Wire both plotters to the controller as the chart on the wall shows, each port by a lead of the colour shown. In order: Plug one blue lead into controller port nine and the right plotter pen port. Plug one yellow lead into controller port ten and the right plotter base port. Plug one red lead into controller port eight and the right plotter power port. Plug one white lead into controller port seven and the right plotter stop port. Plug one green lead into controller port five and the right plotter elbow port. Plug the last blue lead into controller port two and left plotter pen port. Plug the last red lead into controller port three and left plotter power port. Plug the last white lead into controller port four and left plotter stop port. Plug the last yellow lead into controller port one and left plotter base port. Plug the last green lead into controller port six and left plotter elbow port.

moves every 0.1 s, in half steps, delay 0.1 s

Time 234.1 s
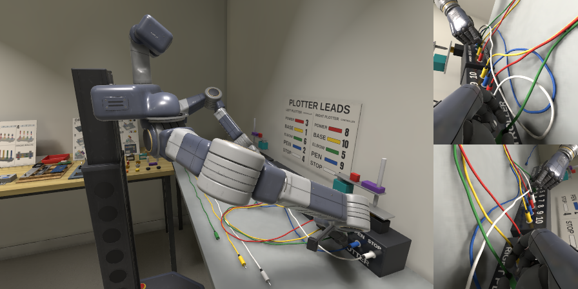C516 R586612386553583517471499596005t518532606i518561608m507543572r490540563l479539556e504536332 L560612468550586513471503596006t518468606i518438608m506456573r490460563l479461559e493520537

Rt500503500i501495500 Li501505500
Ri501494500 Li501505500
Rt500502499i501494499 Lt500499500i501505500
Rt500498499i500499499 Lt500498500i500502500
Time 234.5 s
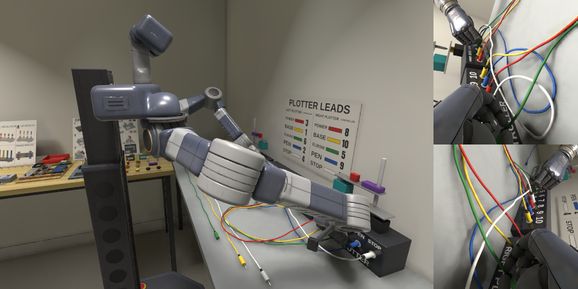C516 R586612386553583517471499596000t518536607i519555609m506543574r490540566l479539559e504536332 L560612468550586513471503596000t518464606i519445608m506456574r490460566l479461560e493520537

Rt501507496i502492495m500500499r500501499l500501499 Lt500498498i500504497
Rt502515491i503485490m500500497r500500497l501500497 Lt501490493i502511492m500500497r500500497l500500498
Rt503520488i504481486 Lt502481488i504519487l501500497
Rm501500497r500500497l501501497 Lt503479487i505520486m500500497r500500497
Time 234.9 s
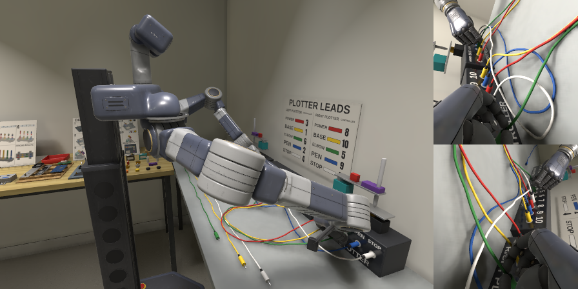C516 R586612386553583517471499596000t518537606i521552607m506543572r490540565l479539558e504536332 L560612468550586513471503596000t518464606i519446608m506456573r490460566l478461559e493520537

R501498504t503519488m501500497r500500497l501501497 L503498504m500500497r500500497l501499497
R507496505m500500497r500500497 L509498506i505520485m500500497r500500497
R511496504m500500497r500500497l500500498 L516498509t503478486m500500497r500500497l500500498
R515498505m500500497r500500497l500500498 L521500514i505520485m500500497r500500497l500500498
